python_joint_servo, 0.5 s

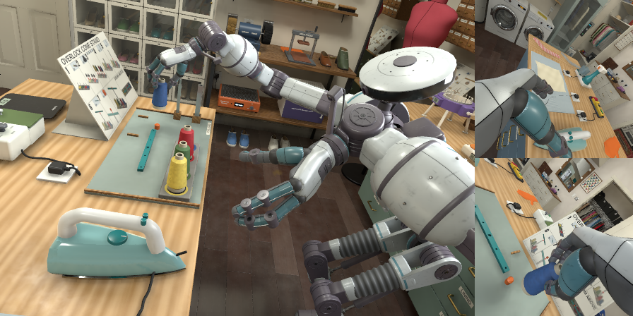R joints 114 52 -52 99 64 -71 5, 878 -279 1057, 33 -11 -94, 82 52 22, 37, tips 21 30 153, 33 87 155, 8 87 154. L joints 46 99 19 142 -123 93 -15, 603 434 1163, 89 -13 -43, -4 -97 22, 119, tips 21 14 152, 30 -130 154, 6 -130 154. Torso joints 272. Base. Camera 684 951 1523, -9 -85 -51, -98 0 18
right.servo_j([1.997, 0.911, -0.910, 1.726, 1.125, -1.247, 0.087])
right.gripper.move(0.037)
right.move_thumb(0.021, 0.030, 0.153)
right.move_index(0.033, 0.087, 0.155)
right.move_middle(0.008, 0.087, 0.154)
left.servo_j([0.811, 1.730, 0.335, 2.474, -2.142, 1.630, -0.259])
left.gripper.move(0.119)
left.move_thumb(0.021, 0.014, 0.152)
left.move_index(0.030, -0.130, 0.154)
left.move_middle(0.006, -0.130, 0.154)
torso.move(0.272)
base.move(0.000, 0.000, 0.000)

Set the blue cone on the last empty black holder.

right.servo_j([2.066, 0.854, -0.922, 1.931, 1.084, -1.408, 0.324])
right.gripper.move(0.022)
right.move_thumb(0.023, 0.043, 0.150)
right.move_index(0.033, 0.080, 0.153)
right.move_middle(0.009, 0.083, 0.153)
left.servo_j([0.812, 1.729, 0.335, 2.475, -2.143, 1.630, -0.260])
